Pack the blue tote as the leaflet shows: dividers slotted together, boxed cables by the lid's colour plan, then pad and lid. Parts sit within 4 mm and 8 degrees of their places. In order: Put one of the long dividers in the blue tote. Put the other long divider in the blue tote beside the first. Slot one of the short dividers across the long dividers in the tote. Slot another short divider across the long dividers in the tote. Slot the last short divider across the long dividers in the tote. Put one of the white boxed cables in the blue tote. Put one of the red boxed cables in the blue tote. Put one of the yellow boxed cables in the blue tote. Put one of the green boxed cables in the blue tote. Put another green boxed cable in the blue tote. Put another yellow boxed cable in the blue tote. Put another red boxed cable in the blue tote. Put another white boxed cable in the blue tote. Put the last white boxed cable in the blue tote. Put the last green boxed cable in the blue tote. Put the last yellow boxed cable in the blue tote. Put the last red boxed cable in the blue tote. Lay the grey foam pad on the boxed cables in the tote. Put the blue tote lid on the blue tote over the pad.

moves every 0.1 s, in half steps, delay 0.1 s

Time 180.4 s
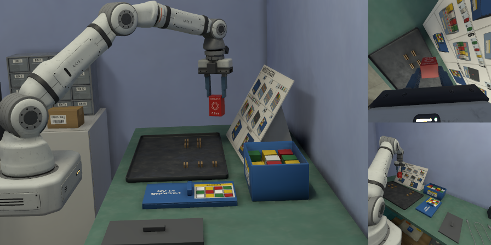C513 R522587731501600501592500460044e448515675

R523500389500536500500
R523500389500536500500
R523500391500536500500
R523500391498536500500
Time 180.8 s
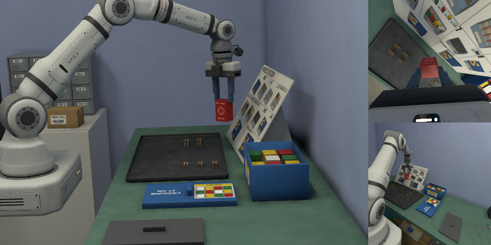C513 R528587707501600501578500437044e448507663

R523502391498536500500
R523502391500536500500
R523500391500536500500
R525500389500536500500
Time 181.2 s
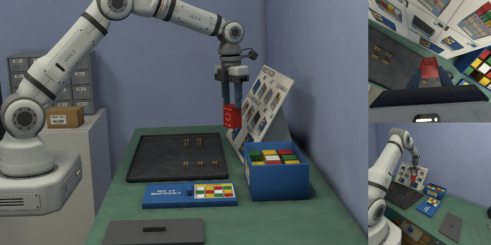C513 R533588684501600501558500418044e449503652

R525500391500534500500
R523502391500534500500
R523502391498536500500
R523502391498536500500
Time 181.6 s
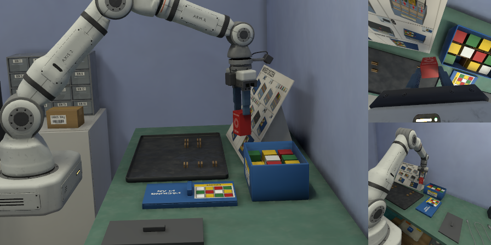C513 R539588657501600501531501405044e452503639

R524500393500536500500
R520500404500532500500
R517500419500526500500
R513500444498518500500
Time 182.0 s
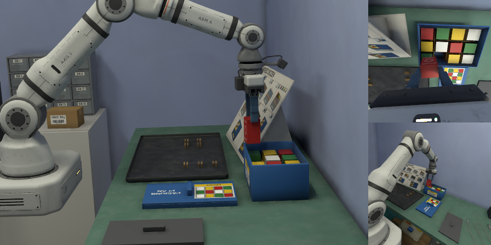C513 R544588636501600501507501400044e455505630

R507500466498512500500
R503500485
hold
hold
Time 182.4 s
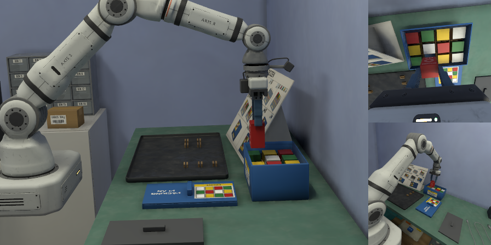C513 R545588629500600501499501400044e456506628

hold
hold
R498514498
R495530497500500502500
R493546497
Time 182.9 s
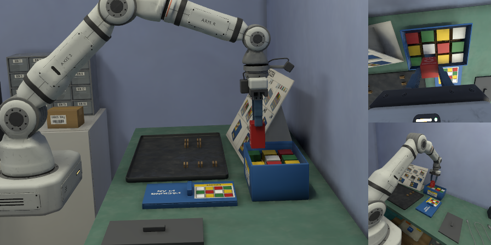C513 R545590629500600500499500400044e456506628

R492556500
R494558501
R498556500
R500552500
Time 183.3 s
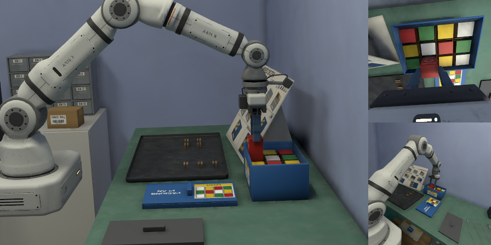C513 R544602629500600500499500400044e459509628

R498548498
R498536500
R498526500
hold
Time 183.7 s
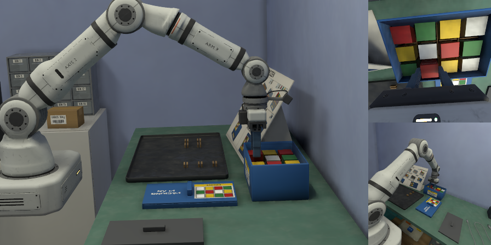C513 R544611629500600500499500400044e461512628

R500502500
hold
hold
hold
R500500500500500500514
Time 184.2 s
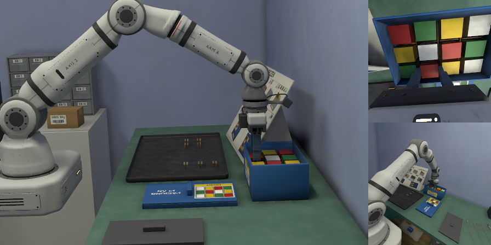C513 R544613629500600500499500400044e461512628

R500500500500500500508
hold
hold
hold
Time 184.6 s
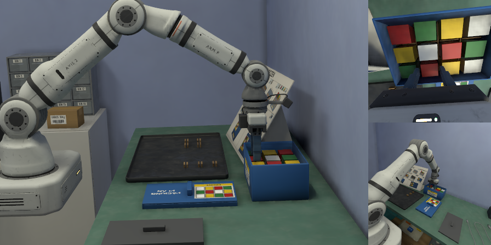C513 R544613629500600500499500400052e461512628

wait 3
R500478500
R497460496500498500514
R482452479500488500500
R463460458500478500500
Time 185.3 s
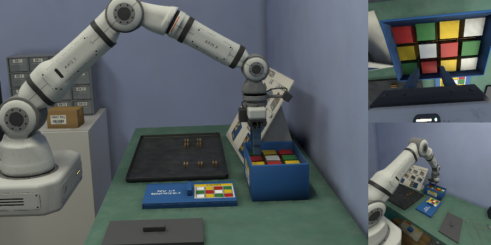C513 R544607628500600500501500400052e460511628

R452474442500470500500
R444490436500464500500
R441498430500462500500
R439498431500462500500
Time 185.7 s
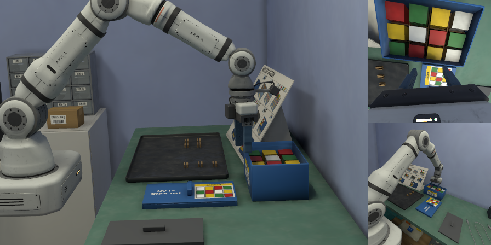C513 R531603614500600501528500404066e450501621

R439498431500462500500
R440500432500462502500
R439500431498462502500
R441498430498462500500
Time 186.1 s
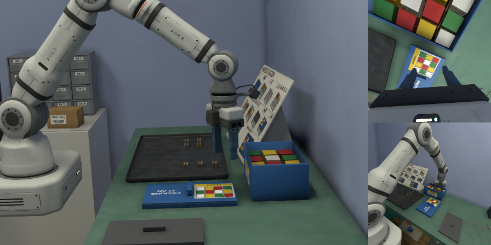C513 R520603600500600501551501414066e444496617

R442498432500460500500
R440500432500460500500
R439500431500462500500
R439500431498462500500
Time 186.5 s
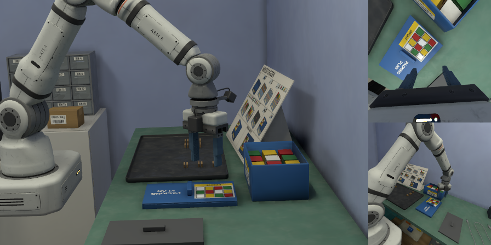C513 R506603584500600501576500435066e434491610

R441498430498462500500
R442500432500462500500
R442500432500462500500
R440500432498462500500
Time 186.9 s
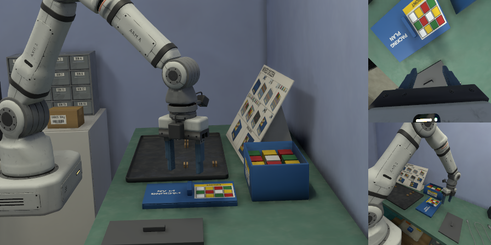C513 R495603570501600501589499455066e429489606

R440500432498462500500
R441500430500462500500
R441504430500462500500
R444514436498464500500
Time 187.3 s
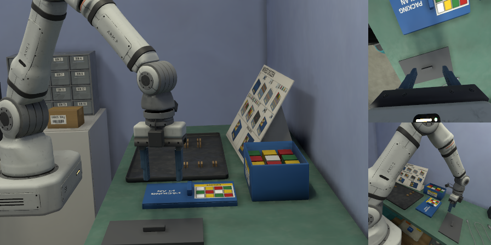C513 R482603555501600501598499482066e423488600

R461538459498474500500
R482560481
R497554495500496502500
R500534498
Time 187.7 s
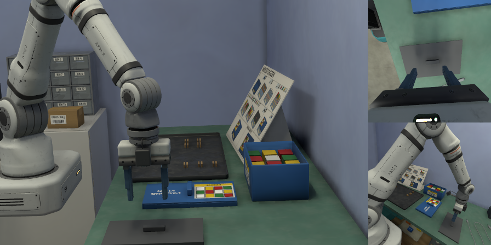C513 R475613548501600500600499498066e424492593

R498514500
hold
R500500500
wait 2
R506516499
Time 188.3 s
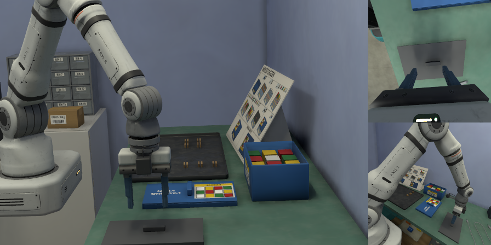C513 R475615547501600500600499498066e425492592

R512534498
R514552497
R512556498
R506546499
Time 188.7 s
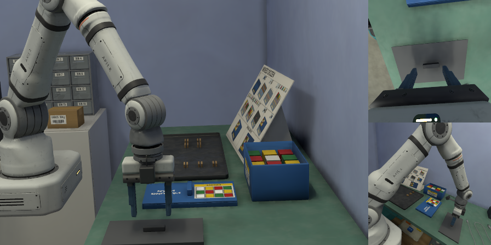C513 R477622547501600500600499498066e429496589

R502528500500500498460
R500514500500500498460
R500504500500500500460
R500502500500500500460
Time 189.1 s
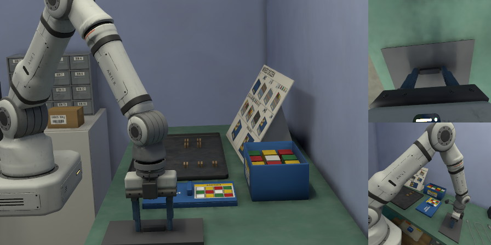C513 R478629547501600500600499498052e432499586

R500500500500500500490
R498500500500500500490
R500500500500500500490
hold
R500500500
hold
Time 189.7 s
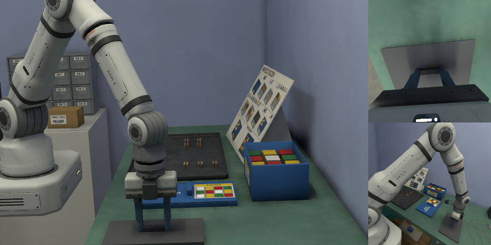C513 R478629547501600500600499498049e432499586

hold
R500480500
R500456500
R500422500
R505402505500502500500
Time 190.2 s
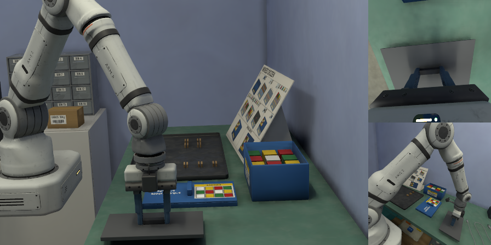C513 R478623547501600500600499498049e430497588

R526404517500514500500
R547420533500526500500
R564446544500534502500
R569466550500536500500
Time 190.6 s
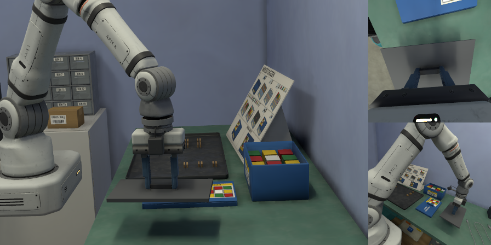C513 R487603553501600500598499482049e425490598

R571482551500538500500
R571490551502540500500
R571496551502540500500
R573500549500538498500
